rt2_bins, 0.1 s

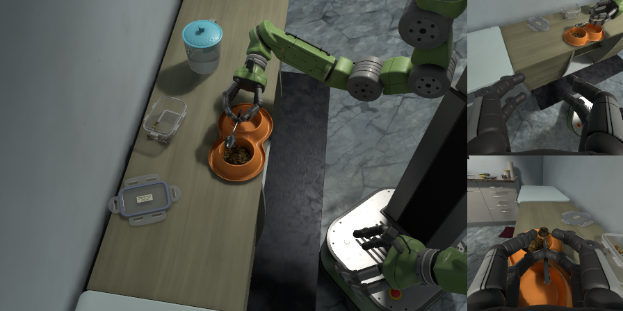R 474 -401 94, 79 54 -30, 59 -81 7, 22, tips 18 -19 146, 18 19 147, -18 6 143, -18 -7 142. L 560 101 227, 25 -68 -69, -94 -34 -1, 64, tips 18 40 147, 18 -40 147, -18 -40 146, -18 40 146. Camera 969 273 1128, -33 -46 -82, -81 59 0

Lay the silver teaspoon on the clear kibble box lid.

0 127 129 128 128 128 128 211 128 128 128 128 128 128 128 128 128 128 128 128 128 128 128 128 128 128 124 128 128 128 128 128 128 128 128 128 128 128 128
